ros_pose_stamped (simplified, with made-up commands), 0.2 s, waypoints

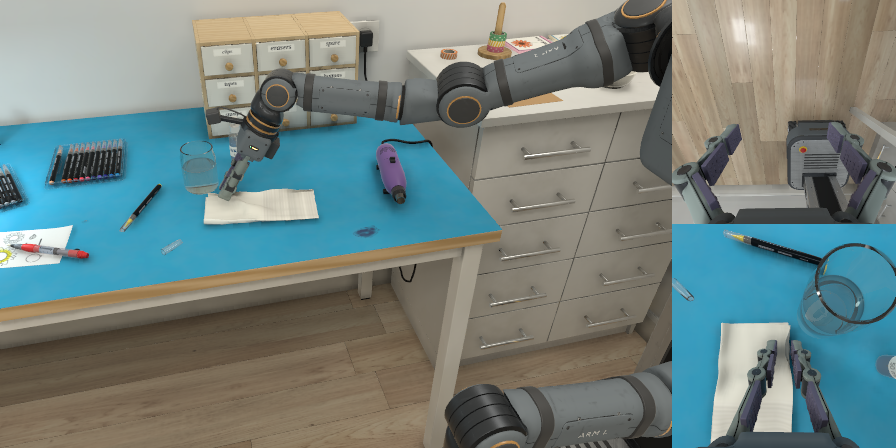R 736 -459 778, 49 -7 -87, -14 -99 0, 19. L 532 216 636, 0 0 -100, 0 -100 0, 106. Camera 773 518 1367, -21 -79 -58, -97 25 1
right_pose: {position: {x: 0.7359, y: -0.4591, z: 0.7777}, orientation: {x: 0.963, y: -0.070, z: 0.258, w: 0.018}}
right_gripper: {position: 0.0186}
left_pose: {position: {x: 0.5317, y: 0.2162, z: 0.6358}, orientation: {x: -1.000, y: 0.000, z: 0.001, w: 0.001}}
left_gripper: {position: 0.1060}

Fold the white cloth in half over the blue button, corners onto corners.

right_pose: {position: {x: 0.7360, y: -0.4586, z: 0.7789}, orientation: {x: 0.963, y: -0.070, z: 0.258, w: 0.018}}
left_pose: {position: {x: 0.5318, y: 0.2164, z: 0.6357}, orientation: {x: -1.000, y: 0.000, z: 0.001, w: 0.001}}
